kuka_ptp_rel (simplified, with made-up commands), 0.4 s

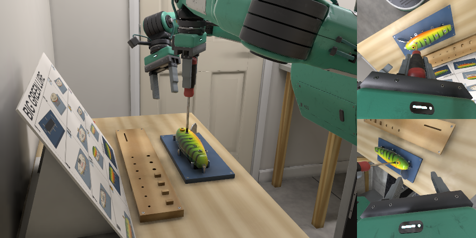R joints 102 66 -97 116 -64 68 -164, 514 -240 111, 0 50 -86, 50 -75 -44, 70. L joints 104 7 -85 96 104 -95 -125, 485 -100 176, 0 0 -100, 59 81 0, 29. Torso joints 570. Base. Camera 747 725 387, -26 -90 -34, -96 27 3

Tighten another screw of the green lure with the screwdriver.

R: PTP_REL {A1 0.04, A2 0.04, A3 0.02, A4 0.07, A5 0.00, A6 0.02, A7 0.04}
L: PTP_REL {A1 2.13, A2 0.09, A3 -1.30, A4 -0.43, A5 2.06, A6 1.14, A7 21.40}
L: GRIP(18.7)
